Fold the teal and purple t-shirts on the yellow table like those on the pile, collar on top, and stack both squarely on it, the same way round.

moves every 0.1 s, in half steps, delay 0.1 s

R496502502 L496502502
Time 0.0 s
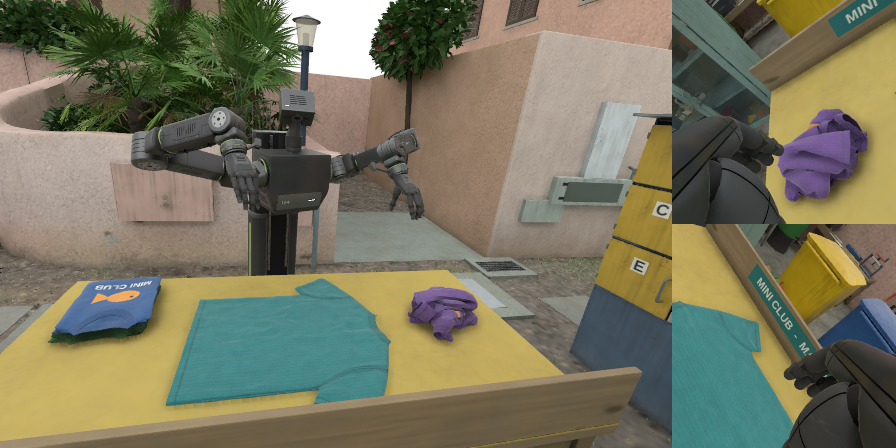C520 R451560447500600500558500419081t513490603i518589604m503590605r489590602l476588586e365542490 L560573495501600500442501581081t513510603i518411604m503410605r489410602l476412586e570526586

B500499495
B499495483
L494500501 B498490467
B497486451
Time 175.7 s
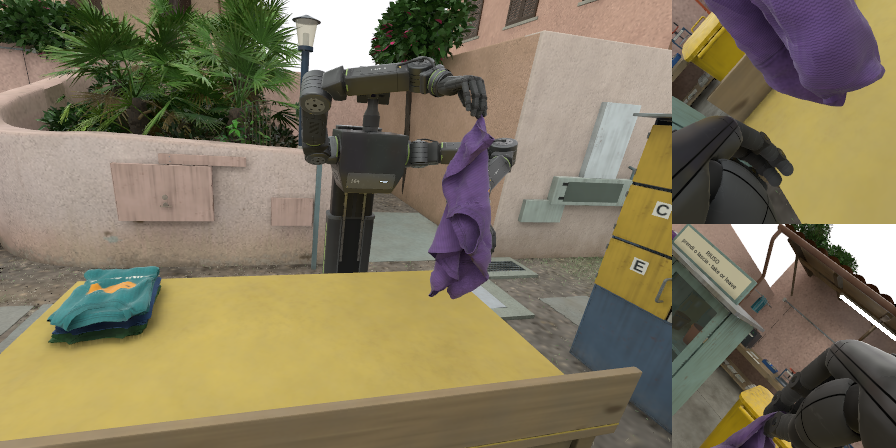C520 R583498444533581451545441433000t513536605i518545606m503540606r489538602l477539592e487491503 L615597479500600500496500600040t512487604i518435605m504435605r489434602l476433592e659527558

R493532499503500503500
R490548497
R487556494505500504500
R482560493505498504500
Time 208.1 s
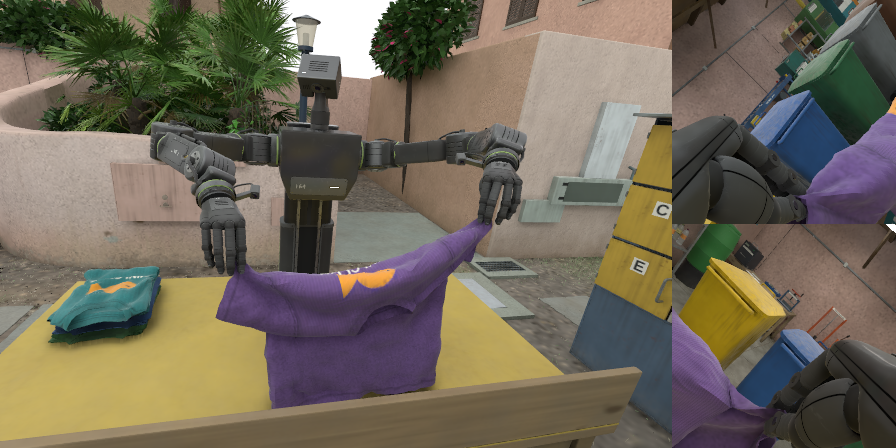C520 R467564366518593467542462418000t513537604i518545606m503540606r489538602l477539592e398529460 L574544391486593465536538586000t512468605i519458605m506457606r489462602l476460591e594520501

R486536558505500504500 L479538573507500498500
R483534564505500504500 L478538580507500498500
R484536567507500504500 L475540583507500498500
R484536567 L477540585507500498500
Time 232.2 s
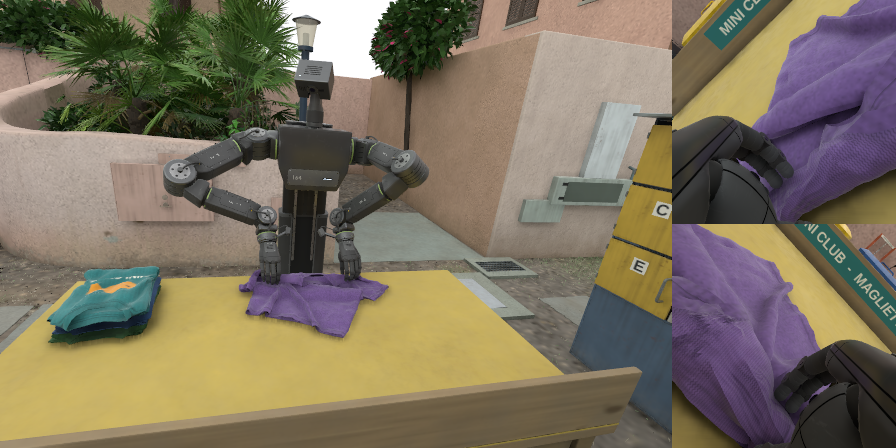C520 R462634484503600492535492407037t513514605i518565605m504563605r489563602l477564592e377564503 L519634498502600493469507595037t513486604i517436604m504436605r489438602l476436592e558541508

R495502506509500502500l500501500 L496500507506500502500
R495502506 L495500506504500501500m500501500
R495504506506500502500 L495502506504500501500
R496504505506500502500 L496502505504500501500
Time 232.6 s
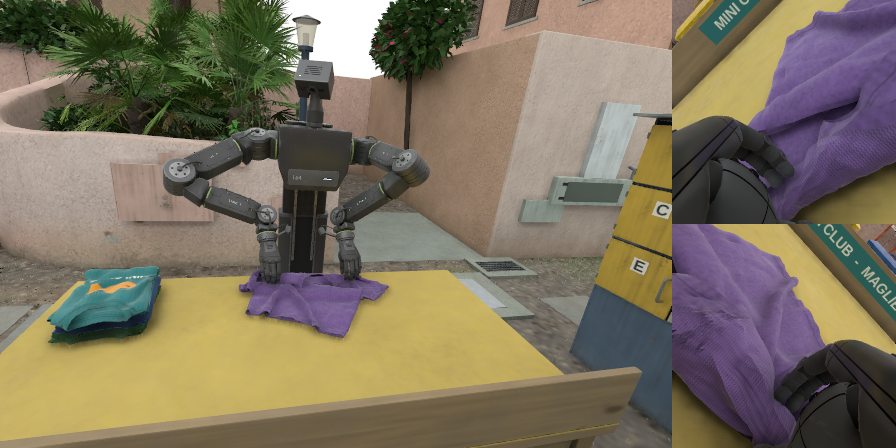C520 R461633485502600496535496406036t513515604i518564605m504564605r489564602l477565592e377563502 L519634499501600496469504595036t513485604i518437605m504437605r489437602l477435591e559540508

R496504505
L496502502
hold
R497502500
hold
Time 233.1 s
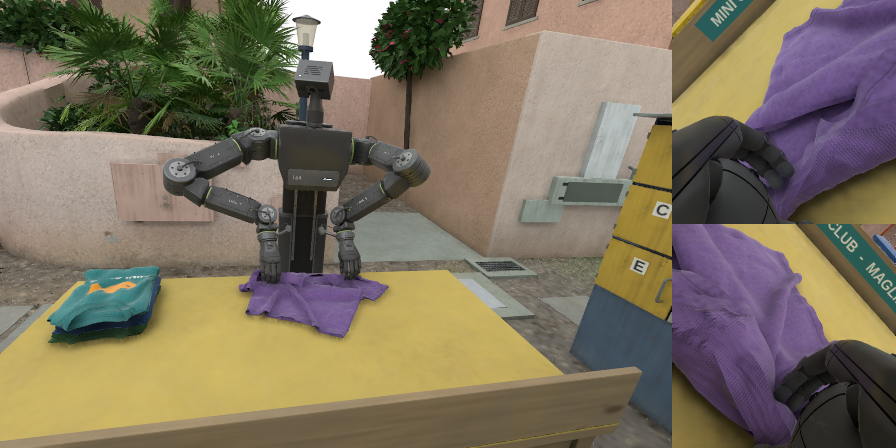C520 R461634486501600499535499406036t513515604i518564605m504564605r489564602l477565592e377563502 L519634500500600498469502595035t513485604i518437605m504437605r489437602l477435591e559540508

hold
hold
hold
R496504499
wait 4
R495482503500502500500 L499480502500502500500
R493460505e523486478 L497458503e534452518
R492442506503504500500e520476475 L496438505503504500500
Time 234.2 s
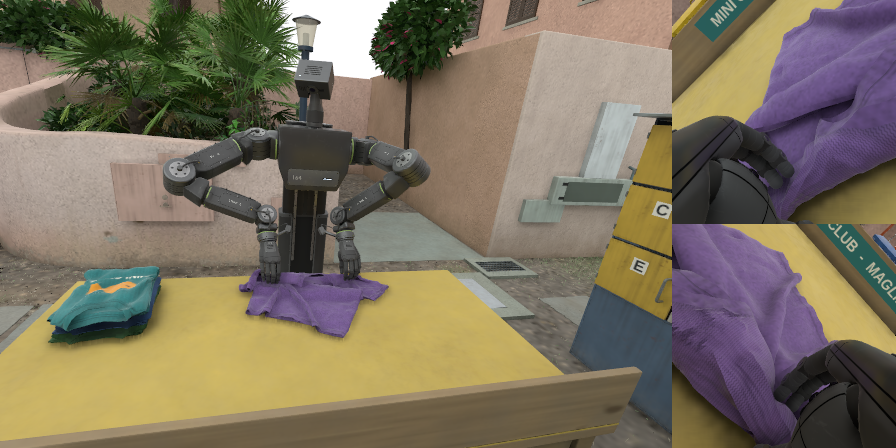C520 R461633486501600499535499406036t513515604i518564605m504564605r489564602l477565592e377563502 L519634500500600498469502595035t513485604i518437605m504437605r489437602l477435591e560539508

R492436506503506500500 L495434503503506500500
R492444501503508500500 L497442495503510500500
R492454494502508501500 L497452482501512498500
R491464480500508500500 L498460459501516498500
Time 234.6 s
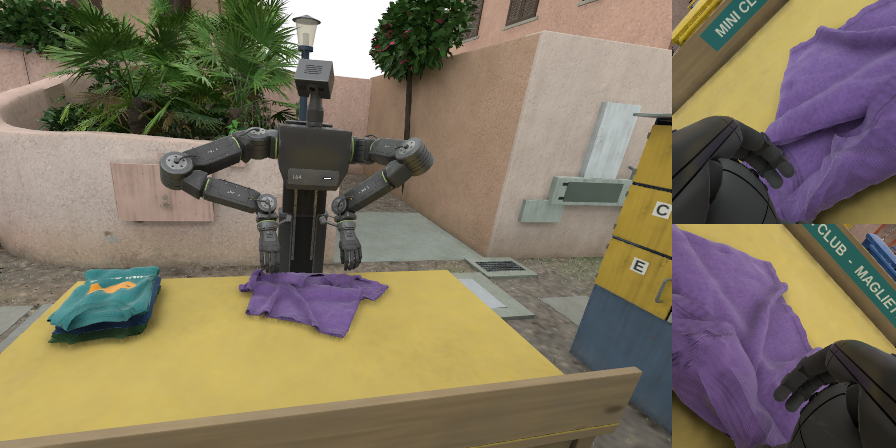C520 R460623487501600500531500405036t513515604i518564605m504564605r489564602l477565592e375557502 L519623500500600500473500596035t513485604i518437605m504437605r489437602l477435591e562528510

R490470465500508500500 L496466432500520500500e565464544
R487474450500510500500 L495470402500522500500e577486548
R486478439500510500500 L494474381500524500500e586510550
R485484430500510500500 L496480367500524500500e574530543
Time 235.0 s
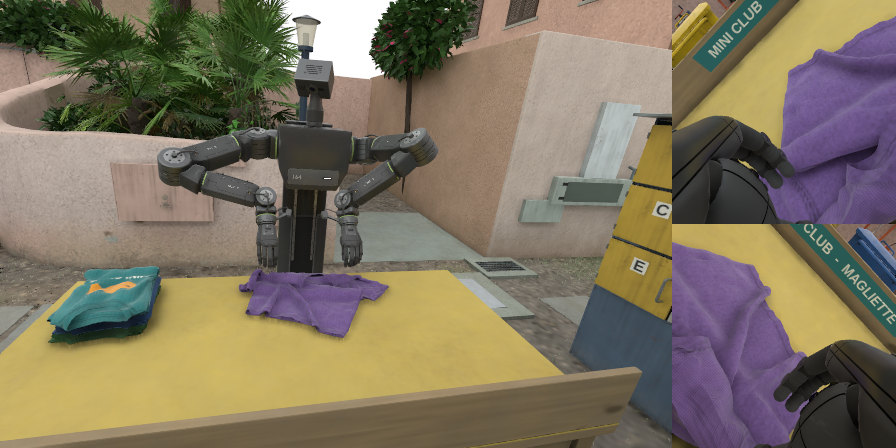C520 R459617481500600500527500404036t513515604i518564605m504564605r489564602l477565592e374554502 L518618490500600500483500598035t513485604i518437605m504437605r489437602l477435591e567524513

R483488426500510500500 L495484361497524500500e568546538
R483496426500512500500 L494492360497524500500e552554528
R483500426498512499500 L494498363497524500500
R483508424498512499500 L492506361497524500500
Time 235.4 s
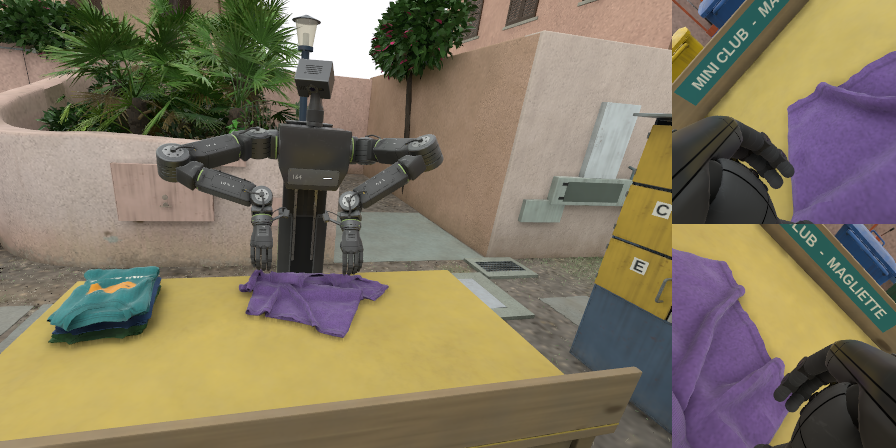C520 R457615472500600500522500402036t513515604i518564605m504564605r489564602l477565592e374552501 L518615471500600501494499600035t513485604i518437605m504437605r489437602l477435591e571529515

R483514421498512499500 L491512360496522502500
R483518424497512500500 L488518363496522502500
R485522428497512500500 L488522373496522502500e471540481
R487526437497512500500e545506464 L488526392496522499500
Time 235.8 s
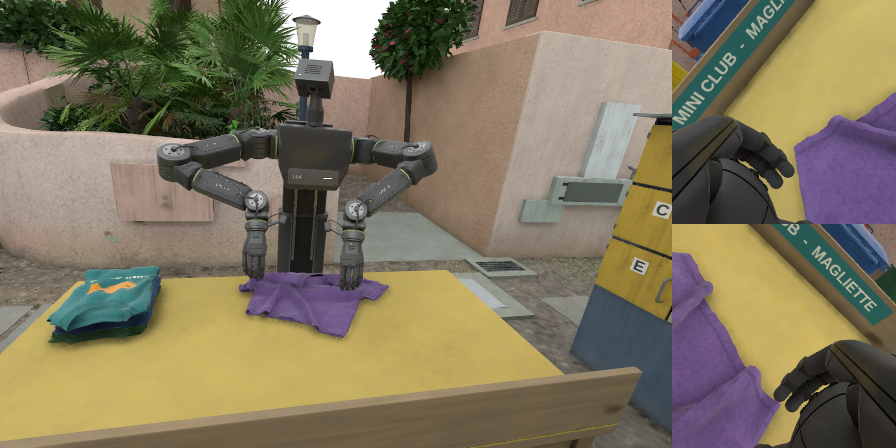C520 R455617458500600500515500401036t513515604i518564605m504564605r489564602l477565592e376552499 L517617447500600500508500600035t513485604i518437605m504437605r489437602l477435591e563534510

R490530450498510499500 L490530414496520499500
R491532467498510499500 L494532441496516499500
R492536481 L495536465496514502500
R495546491497506500500 L496546483
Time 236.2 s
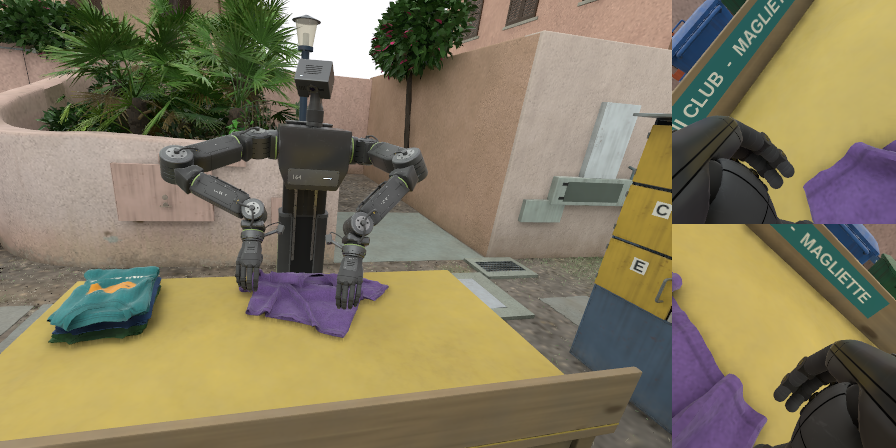C520 R454621450500600499509499400036t513515604i518564605m504564605r489564602l477565592e379553498 L516621434500600499519501598035t513485604i518437605m504437605r489437602l477435591e556540507

R497552497 L498552493
R498542499 L497544497
R497526500 L497528500
hold
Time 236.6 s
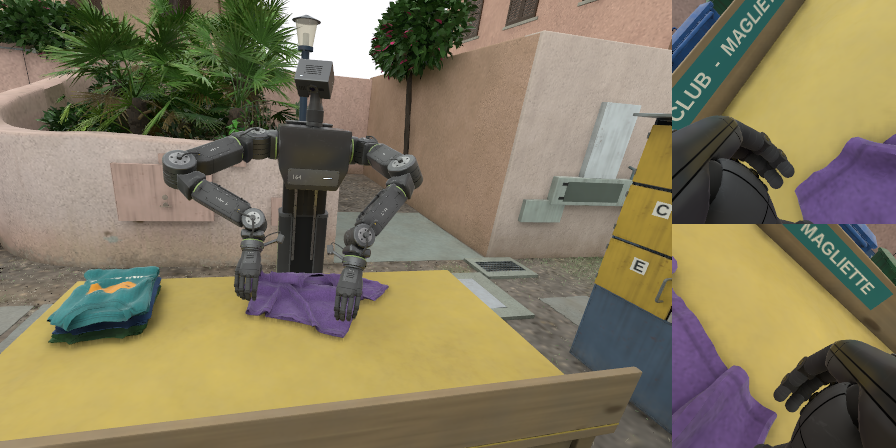C520 R454627449500600498507498400036t513515604i518564605m504564605r489564602l477565592e381556497 L516627432499600498522502598035t513485604i518437605m504437605r489437602l477435591e555545507

hold
hold
hold
R496510499 L497510500
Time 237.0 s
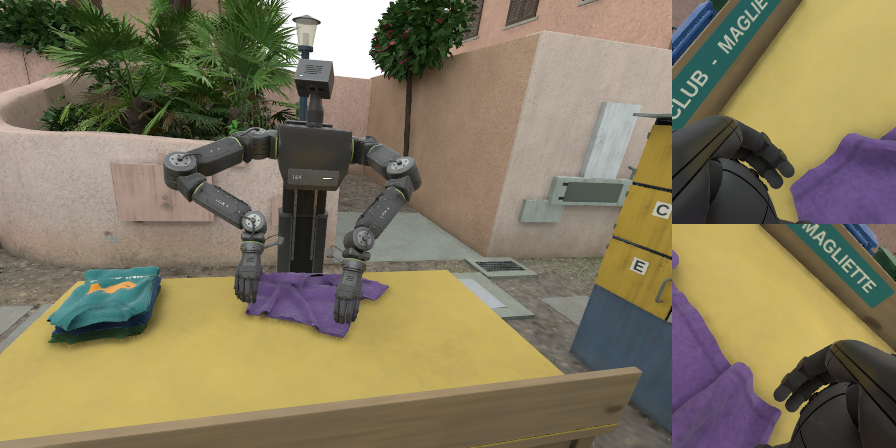C520 R454629449500600498507498400036t513515604i518564605m504564605r489564602l477565592e381557497 L515629432499600498522502598035t513485604i518437605m504437605r489437602l477435591e554546507

R494520498 L496518499
R495528496 L496528499e517524511
R494534495501498498500 L497532497500500497500e514536509
R495534496 L497534497
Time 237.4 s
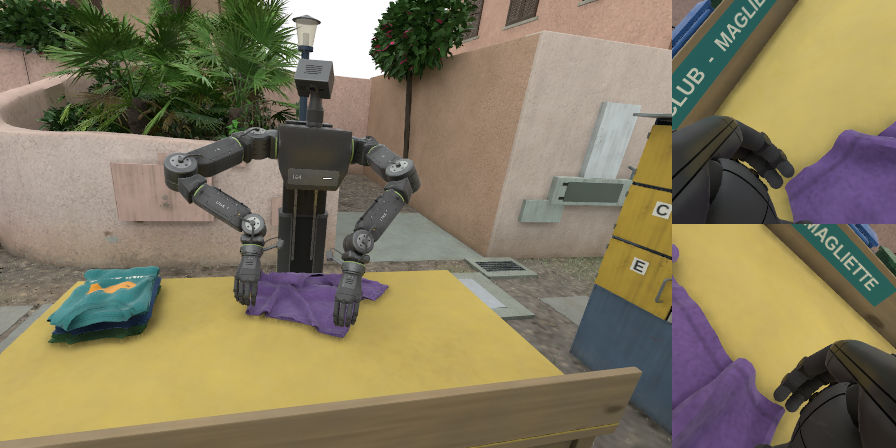C520 R453632449500600498507498400036t513515604i518564605m504564605r489564602l477565592e382558497 L515632432499600498522502598035t513485604i518437605m504437605r489437602l477435591e553549507

R494532498 L497530497
R496522499500500500500 L496522499
R496512499
hold
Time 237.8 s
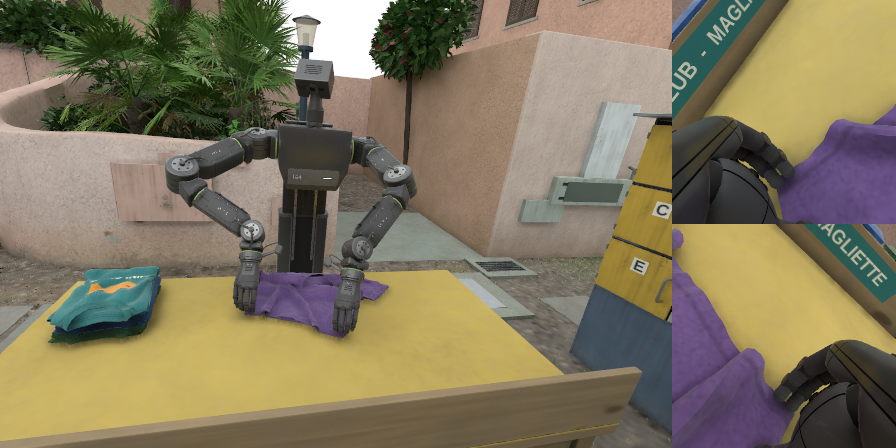C520 R453636448500600499508499400036t513515604i518564605m504564605r489564602l477565592e383560497 L515636431500600498522502598035t513485604i518437605m504437605r489437602l477435591e552553507

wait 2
R497504500 L499502502
R497506500 L499504502
R497508500 L499508502
R499508502
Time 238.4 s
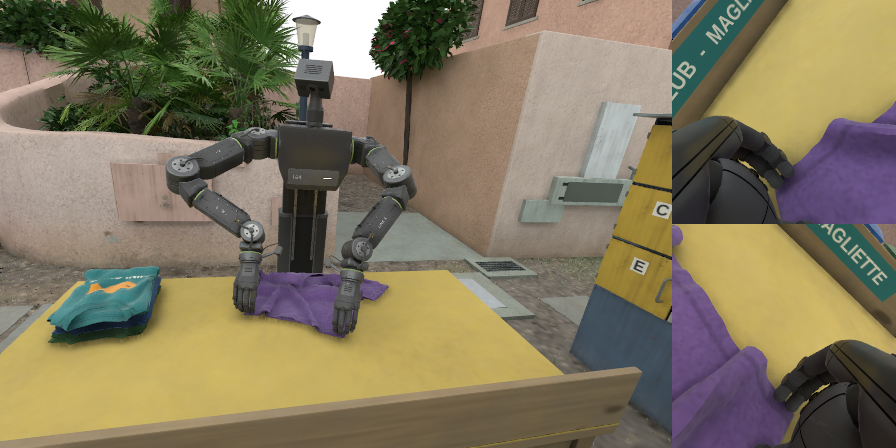C520 R453636448500600499508499400036t513515604i518564605m504564605r489564602l477565592e383560497 L515636431500600498522502598035t513485604i518437605m504437605r489437602l477435591e552553507

R499510502 L496510502
R497510500 L497510500
R497510500 L497510500
R497510500 L499510502
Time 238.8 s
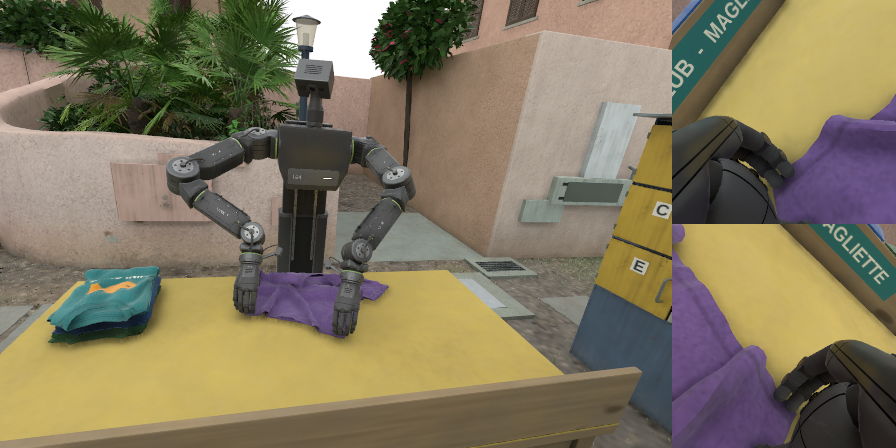C520 R453637448500600499508499400036t513515604i518564605m504564605r489564602l477565592e383561497 L515637431500600498522502598035t512485604i518437605m504437605r489437602l477435591e551554507

Ri500499500 Lm499499500
L497508500
L497508500
Rt500499500m499499500
Li500501501
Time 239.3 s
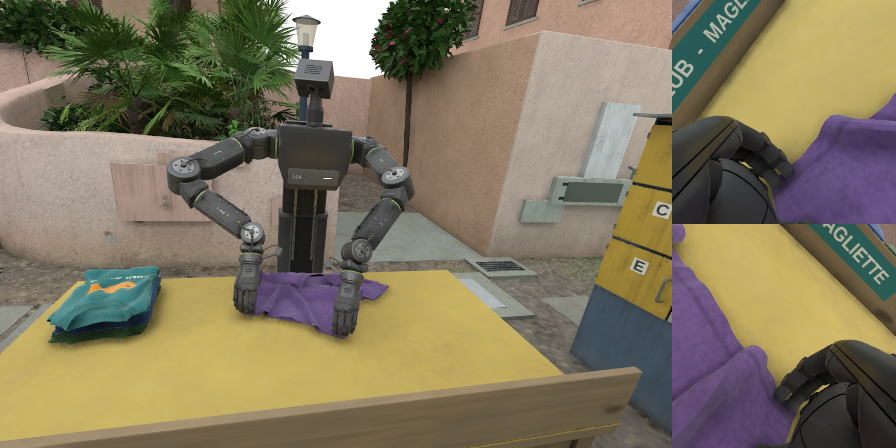C520 R453637448500600498508498400035t513515604i518563605m503563605r489564602l477565592e383561497 L515637432500600498522502598035t512484604i518437605m503437605r489437602l477435591e551554507

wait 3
R496508502t500504500i500495500m500495500r500495500l500495500 L499508502t501496500i500507499m500505500r500505500l500506500
R496508505 L499508504
R495508506t500504500i500495500r500495500l500495500 L499508507l500506500
R495508506t500504500i500495500m501495500r500495500l500495500 L501508508t500496500i500505500m500505500r500504500l500505500
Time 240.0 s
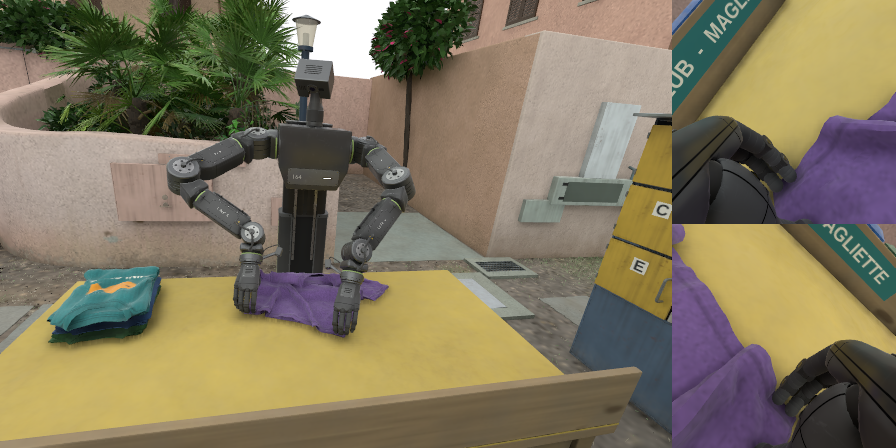C520 R453637449500600498508498400029t512518604i517559605m503559605r489559602l477561592e383561497 L515637432500600498522502598028t512482604i518443605m503441605r489441602l477441591e552554507

R496508507t500504500i500495500r500495500l500495500 L501508508t500496500r500504500l500505500
R495508509i500495500m500496500r500495500l500495500 L501508508t500496500i500504500m500504500r500504500l500505500
R495508509t500504500i500495500m500496500r500495500l500495500 L501508508t500496500i500505500m500505500r500504500l500505500
R495508509t500504500i500495500m500496500r500495500l500495500 L501508508t500496500i500505500r500504500l500505500
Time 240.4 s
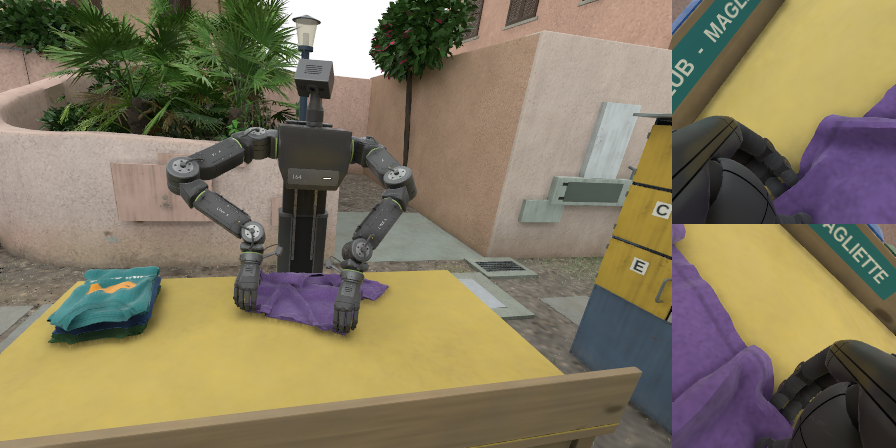C520 R453637450500600498508498400021t513521604i517555605m503554605r489554602l477555592e383561498 L515637433500600498522502598020t512479604i518446605m503445605r489445602l477446591e553554508

R495508509t500504500i500494500m500496500r500495500l500495500 L500508510t500496500i500505500m500504500r500504500l500505500
R497510510t500504500i500494499m500496500r500495500l500495500 L500508510t500496500i500505500m500505500r500504500l500505500
R497510510t500504500i500494499m500496500r500495500l500495500 L501508511t500496500i500505500r500504500l500505500
R497508510t500504500i500494500m500496500r500495500l501495500 Lt500496500i500505500m500505500r500505500l501505500
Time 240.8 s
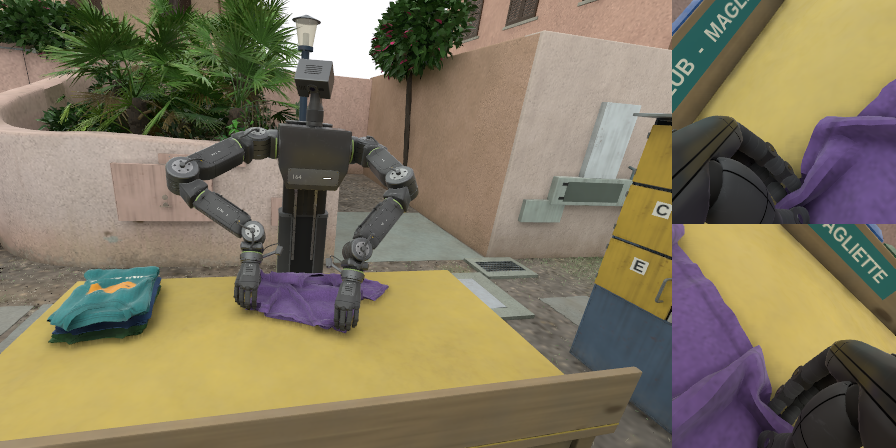C520 R453637451500600498508498400011t513526604i517549605m503550605r489548602l476549592e382561498 L516637434500600498522502598010t512474604i518452606m503451605r489450602l476452592e554554508

R495508509t500504500m500496500r500495500l501494500 L501510508t500496500i500506499m500505500r500505500l501505500
Rt500504500i500494500m500496500r500495500l500495500 Lt500496500i500507499m500505500r500505500l500505500
R496510505t500505500i500492498m500495500r500494500l500495500 L499508504t500496500i500506499m500505500r500505500l500505500
Rt500505500i500492498m500495500 Lt500495500i500506499m500505500r500505500l500503500
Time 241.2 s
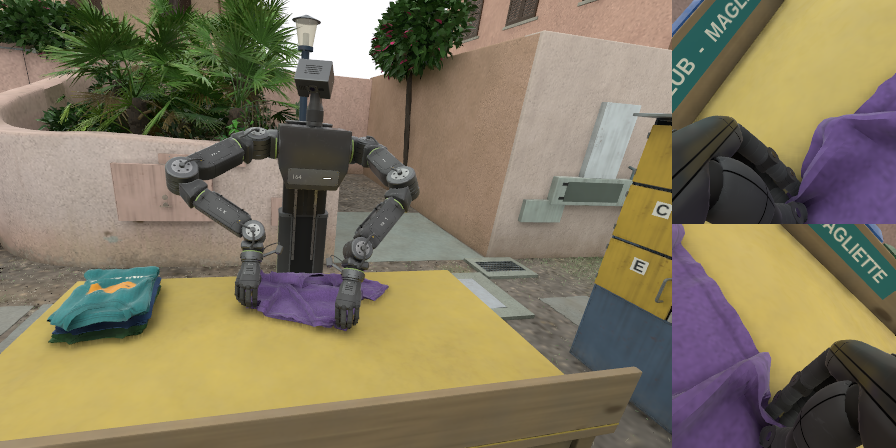C520 R453637452500600498508498400003t513529605i518544606m503545605r489541603l476542592e382561498 L516637435500600498522502598002t512471605i518457606m503456606r489456602l476459592e555554508

Rt500505500m500495500 Lt500494500m501506500r500505500
Rt500501500i500498500m500495500 Lt501494498i499505498m501502499r500504500
Rt500509497i499494498m500497499l500499500 Lt502481493i498511495m501506497
Rt502524490i498486494m501494496 Lt504471486i497517492m501509495
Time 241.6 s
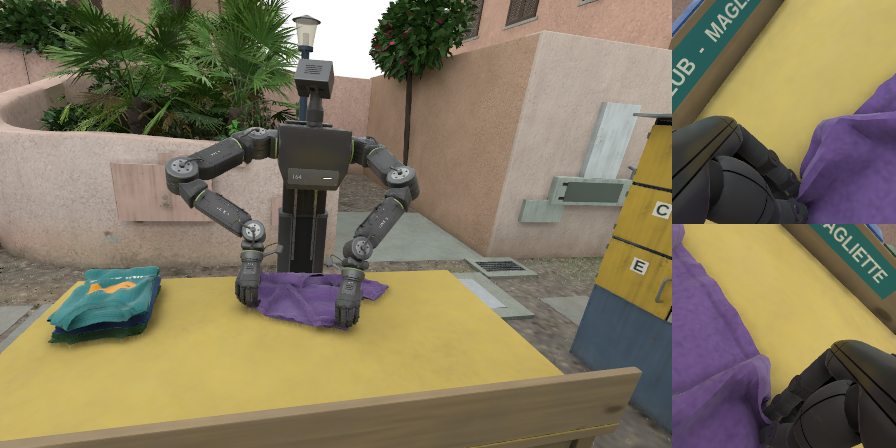C520 R453637452500600498508498400000t513529605i518543606m503542606r489538602l477540592e382561498 L516637435500600498522502598000t512470605i518457606m503458606r489461602l477460592e555554508

Rt504536481i497480490m501491494 Lt505468484i497519491m501510495
Rt505538478i497478488m501490494 L499510502
hold
Lt504468484
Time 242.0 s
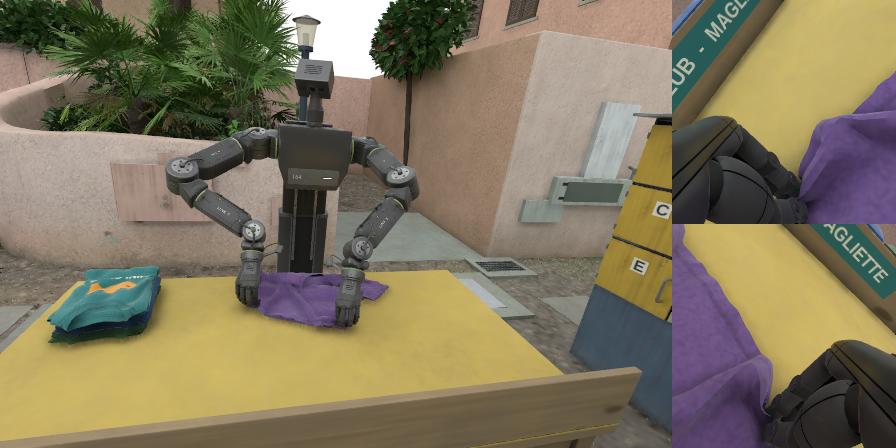C520 R453637452500600498508498400000t513532605i518543606m503542605r489538602l477540592e382561498 L516637435500600498522502598000t513470605i519459605m507459606r489462602l477460592e555554509

hold
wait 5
R497496497500498500500 L503496505
R498482496498496499500 L510482510500498500500
R499464494497494500500 L516464516499496502500
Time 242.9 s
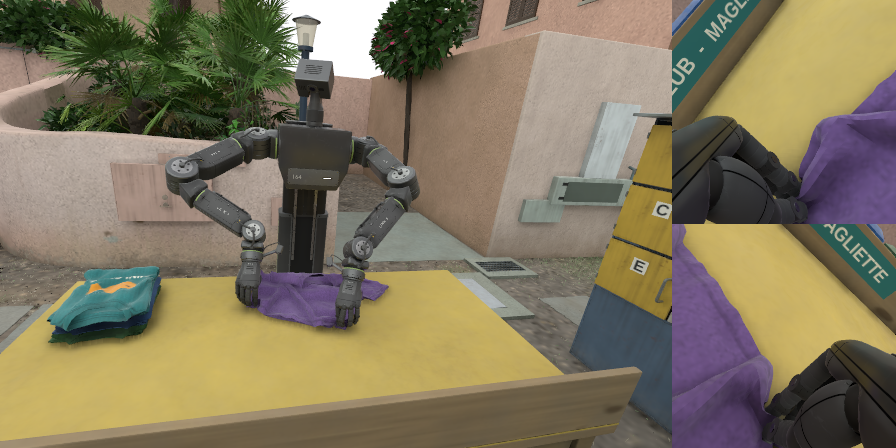C520 R453637452500600498508498400000t512533604i518543606m502541605r489538602l477540592e382561498 L516637436500600498522502598000t513470605i519459605m507458606r489462602l477460592e555554509

R501448496496492499500 L519448521496496502500
R503438497496492499500 L522438526496496502500
R501436496496492499500 L525434526496496502500
R499438494496492499500 L524436525497496500500e567454532
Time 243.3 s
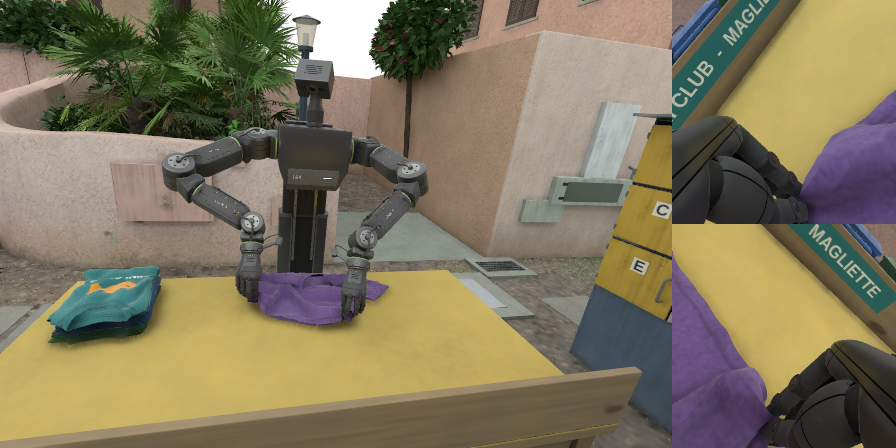C520 R453628451501600496512496401000t512533604i519543606m502541605r489538602l477540592e379558499 L520629438499600496520504598000t513470605i519459605m507459606r489462602l477460592e563549511

R502440494496492499500 L523438522497496500500
R499446494496492499500e512472482 L519446521497496500500
R501454496496494499500 L516454518
R500470497 L511470512
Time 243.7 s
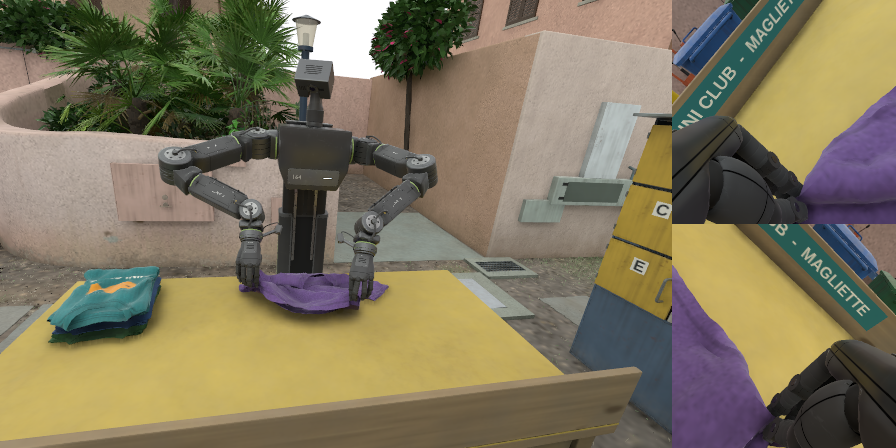C520 R454618450501600494517494402000t512533604i519543606m502541605r489538602l477540592e376553500 L524618442499600494517506598000t513470605i519459605m507458606r489462602l477460592e571542515

hold
R497496500500498500500 L500496503
hold
R497502500
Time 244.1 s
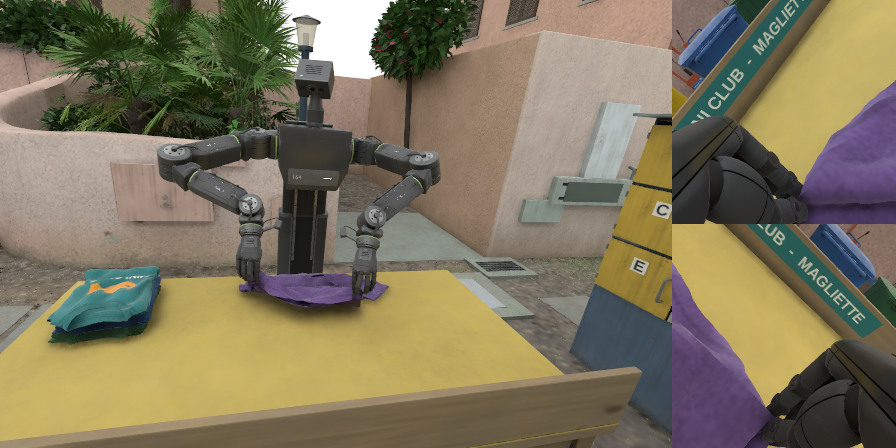C520 R454616450501600493518493402000t512533604i519543606m502541605r489538602l477540592e376552500 L525616443499600494517506598000t513470605i519458605m507458606r489462602l477460592e573540516

hold
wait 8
R499490502498498499500 L502488510499498502500
R500474503496496499500 L507472516497498500500
R501458506496494499500 L512456523494498501500
